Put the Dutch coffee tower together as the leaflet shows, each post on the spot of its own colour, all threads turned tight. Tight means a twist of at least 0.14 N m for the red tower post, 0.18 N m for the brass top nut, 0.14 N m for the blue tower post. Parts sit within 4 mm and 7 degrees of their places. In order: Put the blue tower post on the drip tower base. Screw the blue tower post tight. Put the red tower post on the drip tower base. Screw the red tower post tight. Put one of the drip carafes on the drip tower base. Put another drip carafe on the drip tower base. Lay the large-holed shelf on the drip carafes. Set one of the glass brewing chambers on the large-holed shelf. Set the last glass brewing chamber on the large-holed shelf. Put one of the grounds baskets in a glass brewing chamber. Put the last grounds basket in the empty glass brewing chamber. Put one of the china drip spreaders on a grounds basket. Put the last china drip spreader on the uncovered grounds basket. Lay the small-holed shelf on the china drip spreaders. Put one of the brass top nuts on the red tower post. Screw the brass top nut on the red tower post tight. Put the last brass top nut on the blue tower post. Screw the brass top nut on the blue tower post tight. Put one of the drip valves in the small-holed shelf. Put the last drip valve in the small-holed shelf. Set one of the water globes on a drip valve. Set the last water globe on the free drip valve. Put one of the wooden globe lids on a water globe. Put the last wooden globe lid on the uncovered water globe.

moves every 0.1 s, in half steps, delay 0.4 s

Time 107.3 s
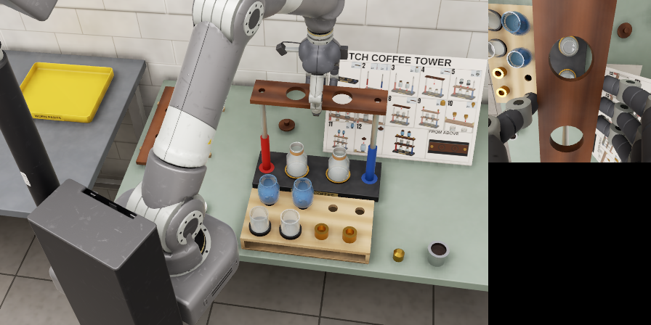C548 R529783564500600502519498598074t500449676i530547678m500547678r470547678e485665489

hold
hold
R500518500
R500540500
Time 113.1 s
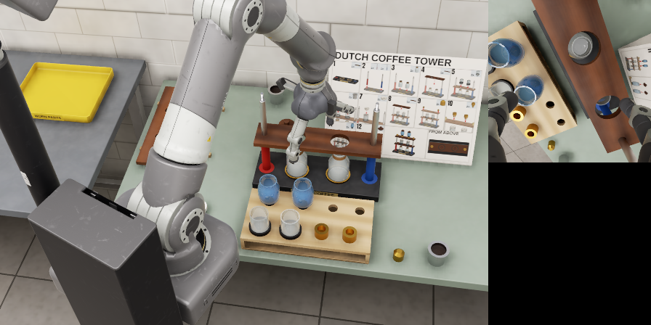C548 R524808550501600502569498573134t500420676i530625657m500577678r470625657e483667494

R468520413499598502500t500508500m500488500
R470520418499594502500t500508499m500488500
R475520427499584502500t500509500m500488500
R479524447499562502500t500509500m500495500
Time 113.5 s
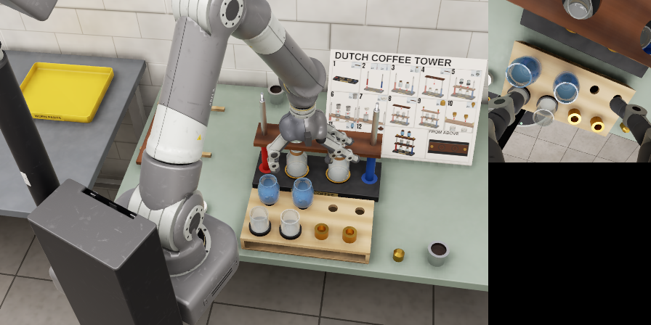C548 R517812531501600501600499506111t500428676i530625657m500563678r470625657e475662491

R487528466500538500500t500510500m500495500
R494534485498518499500t500510500m500498500
R498536496t500510500
R500524500t500510500
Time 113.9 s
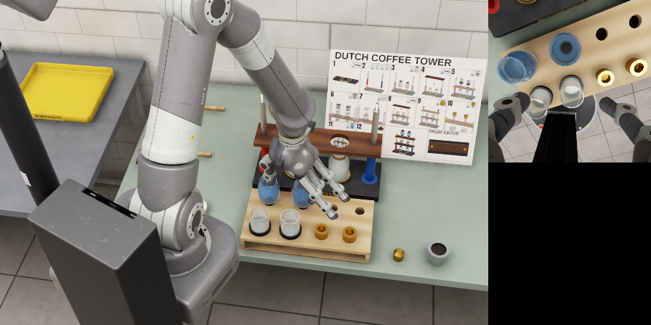C548 R510816513500600501579500439089t500436676i530625657m500549678r470625657e471660488

Rt500504500i500499501m500490499r500499501
Rt500502500i500499500m500499500r500499500
Rt500505499m500494499
R499504502t500504500i500501499m500497501r500501499
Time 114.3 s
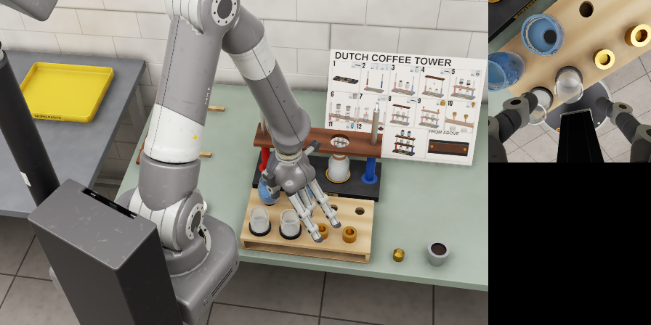C548 R508823509500600500566500425075t500447676i530625657m500545678r470625657e474663492

R499522502t500505500m500495500
R499542502t500505500m500496500
R499550502t500505500m500495500
R499546502t500505500i500502498m500495500
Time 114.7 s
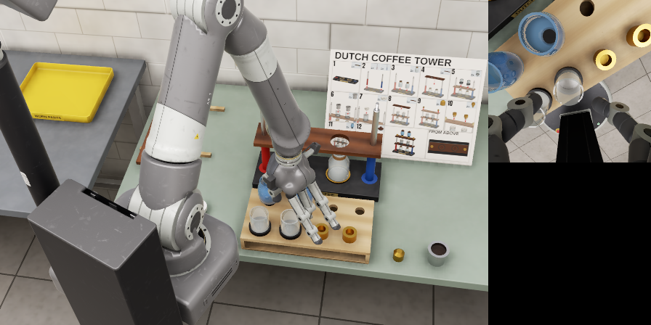C548 R508824509500600500567500425065t500452676i530621660m500541678r470621660e475663492

R500528500t500505500r500502498
Rt500505500m500501500
Rt500505500
Rt500505500
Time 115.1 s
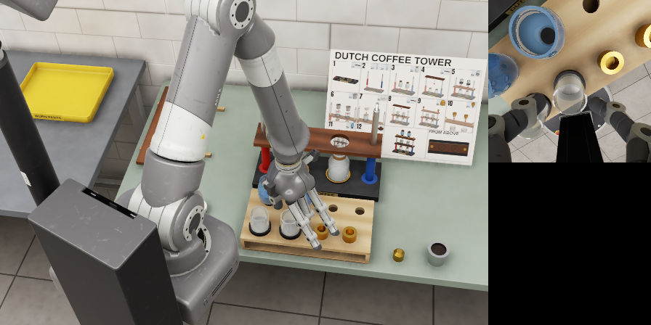C548 R508832509500600499567500425054t500457676i530623659m500535678r470623659e481668496

Rt500505500
Rt500505500
Rt500502500m500497500
Rt500504499i500501499m500491498r500500499
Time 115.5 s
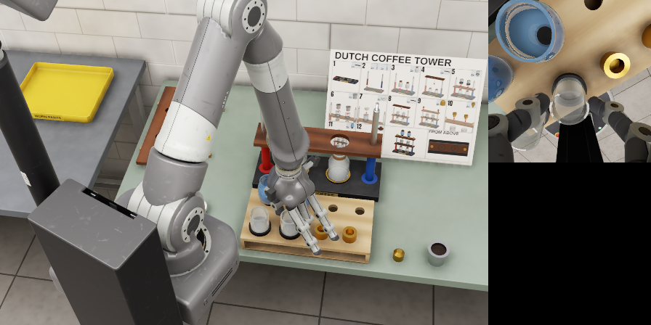C548 R508836509500600500567500425048t500463676i530622660m500535678r470622659e485671498

R500498500t500507498i500496503m500485497r500496503
R500482500t500509497i500493506m500484496r500493506
R500460500t500510497i500492506m500484496r500493505
R500436500i500494504r500495504
R503418503i500495503r500495503
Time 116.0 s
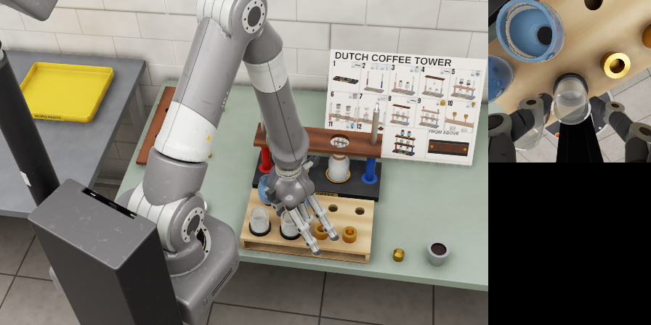C548 R508836509500600500567500425044t500466676i530621660m500534678r470620661e485671498

R518406510499504502500i500494504r500494504
R534402518499508502500i500492505
R546408533499508502500r500495503
R551418548500510500500
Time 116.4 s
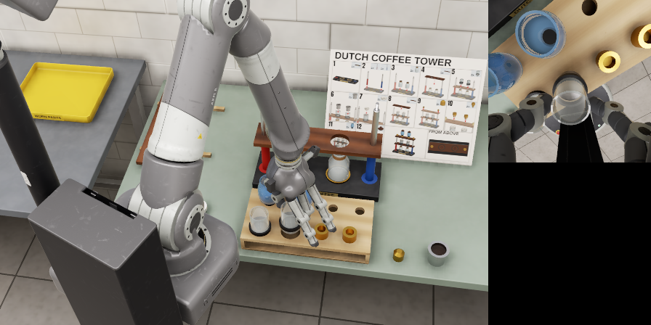C548 R508825509500600500567500425043t500467676i530611668m500533678r470611668e478665494

R556438567498510499500
R556454586497510500500i500498501r500497501
R557466597499512502500
R558470603500512500500i500498501r500497502
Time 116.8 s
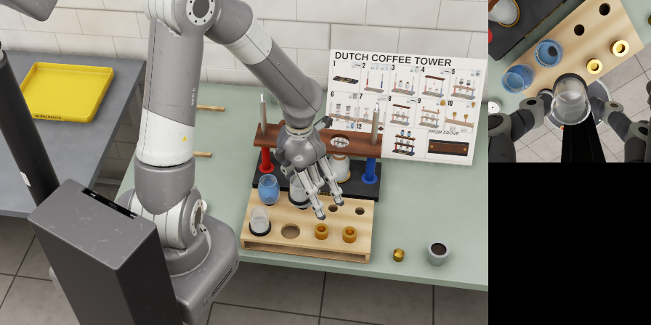C548 R516804514500600501562501422043t500467676i530603673m500533678r470605672e465656485

R556470601501512498500i500498501r500495502
R556472601501512498500
R553476593501512498500i500498501r500498501
R546482580503510500500r500497501
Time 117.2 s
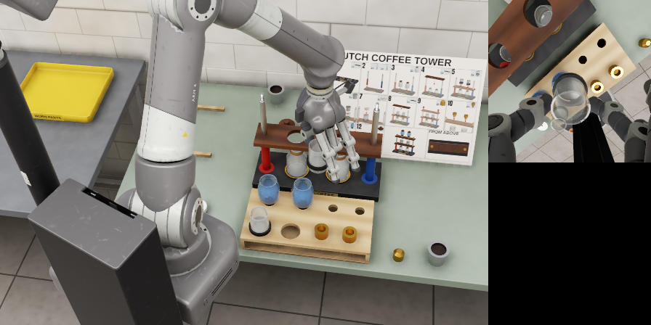C548 R528794533499600499555500417043t500467676i530602674m500533678r470601673e466660491

R531496554503506500500
R517512530
R508526512501502498500
R503532503
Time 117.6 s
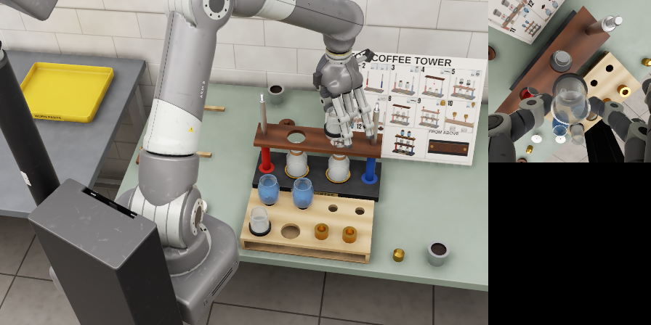C548 R540789555500600499547499412043t500467676i530600675m500533678r470598675e470670503

R498520499
R498506499
hold
hold
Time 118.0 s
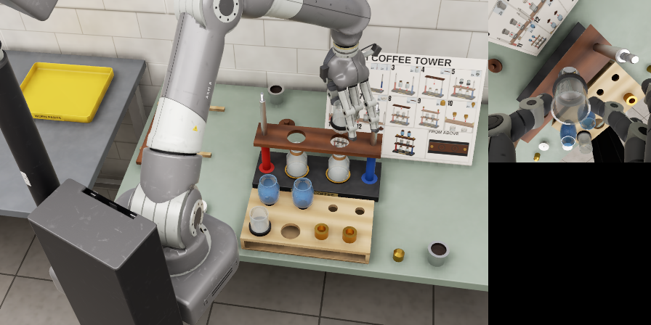C548 R544792561500600499545499411043t500467676i530599675m500533678r470594676e474676509

R500510500
R498522499
R498532499
R500534500
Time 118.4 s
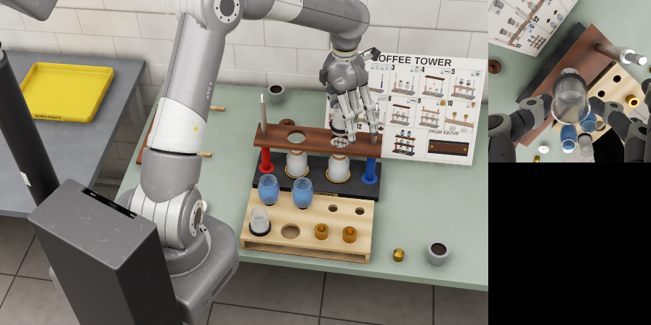C548 R544794561500600500545500411043t500467676i530599675m500533678r470594676e474677510

R500538500
R500540500
R500532500
R500520497
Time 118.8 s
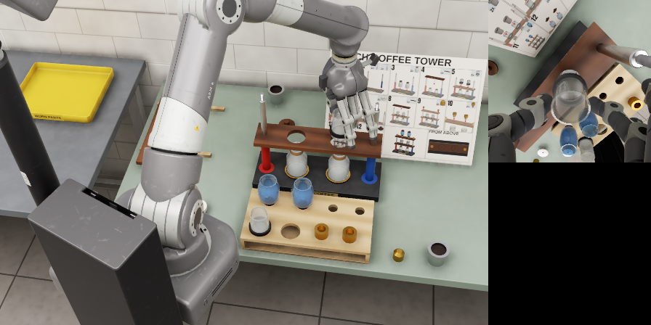C548 R544799561500600500545500411043t500467676i530599675m500533678r470594676e475679511

R501510498
R500502500
hold
hold
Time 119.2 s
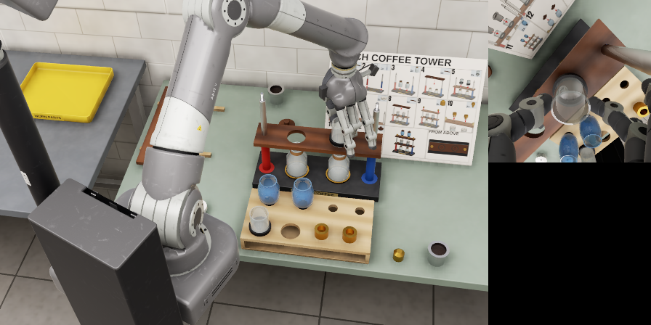C548 R544807561500600500545500411043t500467676i530599675m500533678r470594676e476682514

Rt500505499m500492498
Rt500499500m500499500
Rt500498500m500501500
R500496500t500497500m500503500
R500482500t500496500m500504500
R500466500t500491500i500507496m500508500r500509496
R498456499t500490500i500515491m500508500r500517491
R494458495i500516490r500520488
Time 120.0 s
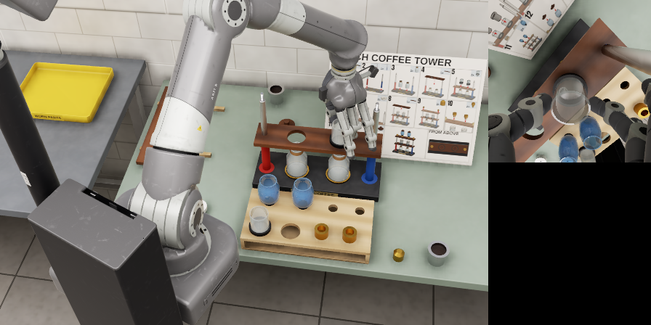C548 R544808561500600500545500411046t500465676i530599675m500535678r470594676e476683514

R480476483500500503500i500514490r500516489
R463496467499500504500i500509493r500515489
R441514446496500505500i500509492
R424524432495500506500i500507494r500507494
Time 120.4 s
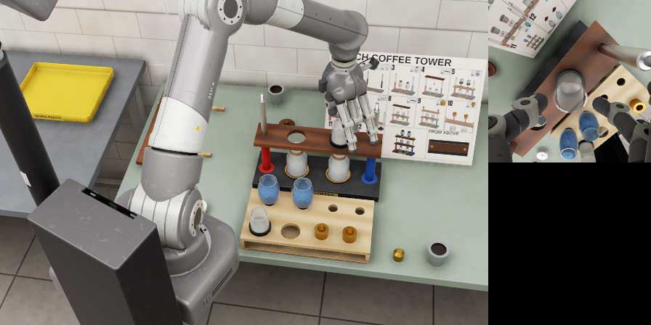C548 R543800561500600500545500411061t500457676i530609670m500542678r470605671e475680512

R416530425496500507500
R416532423495500509500
R416532423495500509500
R415532424495500509500
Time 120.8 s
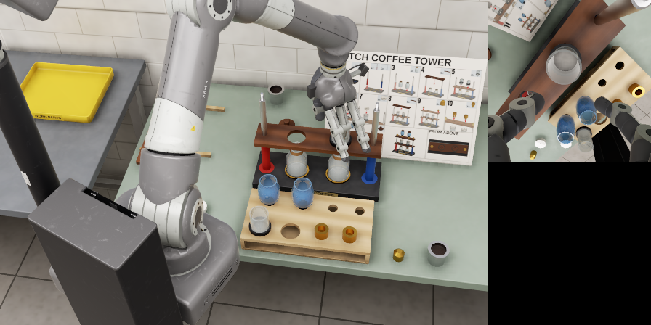C548 R533800551497600499545500411066t500454676i530621660m500544678r470623659e471673507

R412532424496500507500
R415534424495500506500
R419532425494500508500
R426532433495498509500
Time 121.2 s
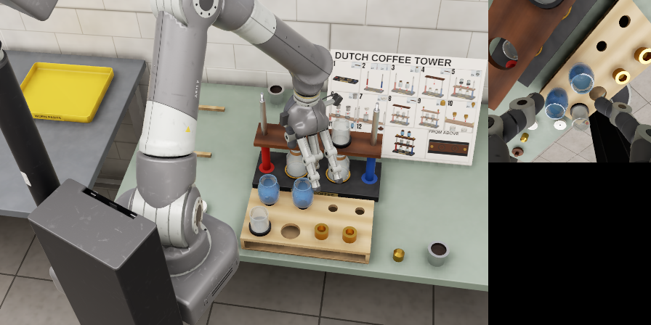C548 R514807534492600496545501410066t500454676i530625657m500544678r470624657e465666501

R446532452
R469532472497500503500
R487536487
R498536499
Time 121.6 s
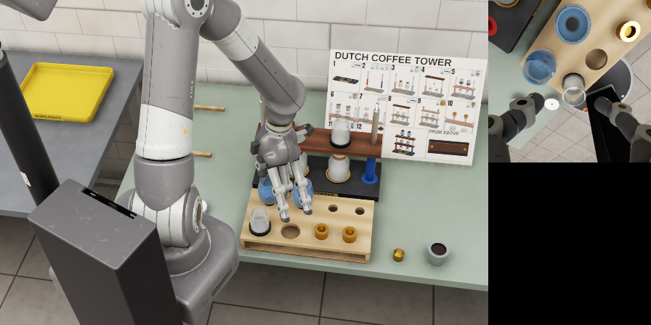C548 R495815518486599493545500411066t500454676i530625657m500544678r470624657e462662495

R500522500
R500506500
hold
hold
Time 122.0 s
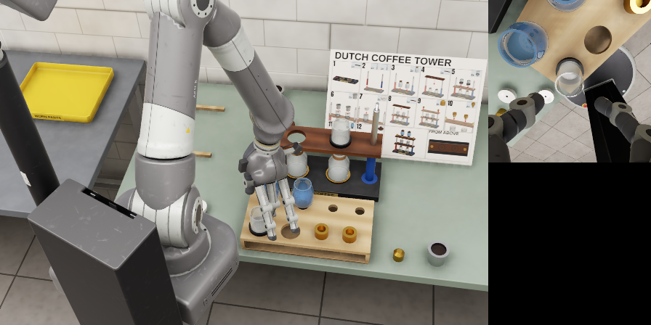C548 R489823512484598492545500411066t500454676i530625657m500544678r470624657e463664498

R500522500t500504500m500496500
R500544500t500505500m500495500
R500552500
R500546500t500505500m500495500
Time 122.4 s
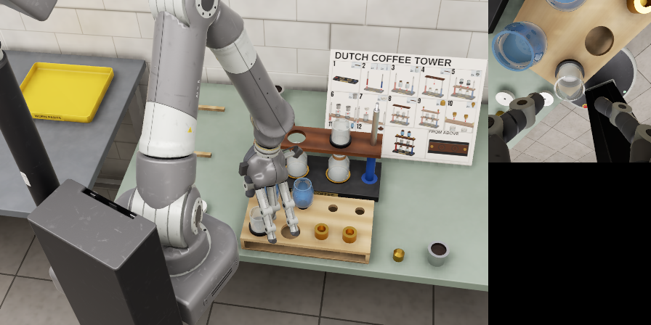C548 R489824512484598492545500411066t500454676i530625657m500544678r470624657e465666500

R500528500t500505500m500495500
Rt500505500m500495500
Rt500505500m500495500
Rt500505500m500495500
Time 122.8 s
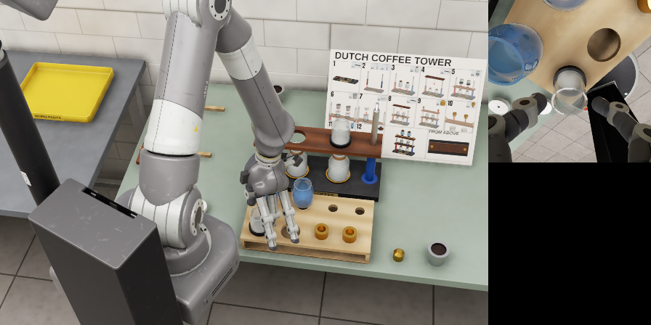C548 R489833512484598492545500411058t500458676i530625657m500540678r470624657e469671505

Rt500505500m500495500
Rt500501500m500499500
Rt500504499i500498502m500493498r500498502
Rt500507498i500493506m500488497r500495505
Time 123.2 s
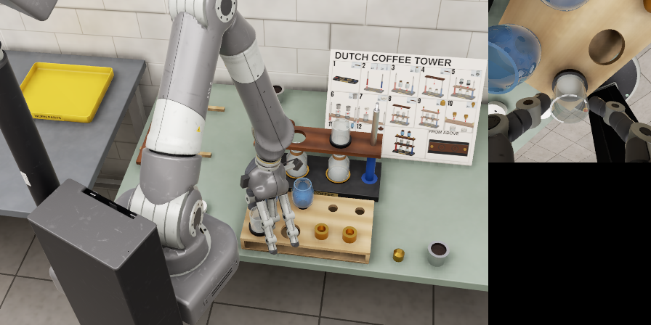C548 R489836512484598492545500411048t500463676i530625657m500534678r470624657e472673507

R500496500t500509498m500485496r500493506
R500478500i500492506r500492506
R500456500t500510497i500492506m500485496r500492506
R502428501i500492506r500492506e463450451
R507404504i500492505r500492505
R523390516t500510498i500492505r500492505
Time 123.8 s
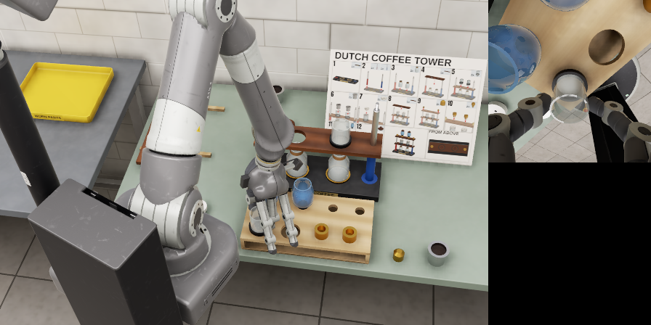C548 R489835513484598492545500411044t500465676i530620661m500532678r470621660e472673507

R536390532500498500500i500492505r500492505
R542406553i500492505r500492505
R543426570i500493504r500492505
R545446592
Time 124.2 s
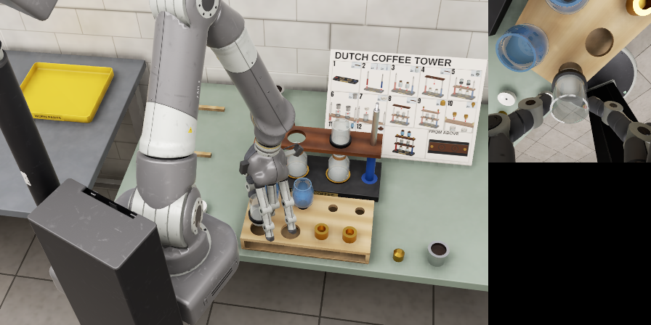C548 R490820513485599493545500411043t500466675i530611668m500532678r470611668e464663496

R549460611
R549466619i500498501
R548468618
R544470612500502500500
